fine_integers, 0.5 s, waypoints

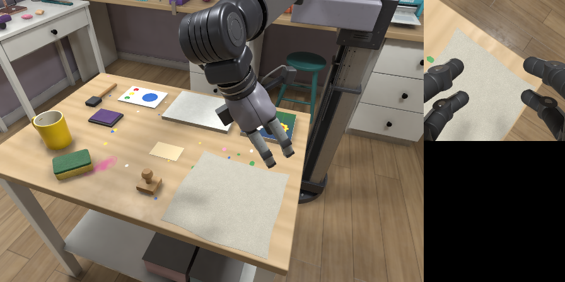R 96 901 983, -40 -24 -89, -59 81 5, 56, tips 18 -36 147, 18 35 147, -18 35 147, -18 -35 147. Camera 72 1314 1340, 24 -71 -66, -94 -33 1
9619,90059,98342,8385,-25298,1402,5563,1842,-3623,14680,1842,3540,14665,-1842,3540,14665,-1842,-3533,14668

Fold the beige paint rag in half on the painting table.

3890,97145,99338,9287,-24132,1177,3499,1842,-2557,14483,1842,2228,14472,-1842,2228,14472,-1842,-2220,14474
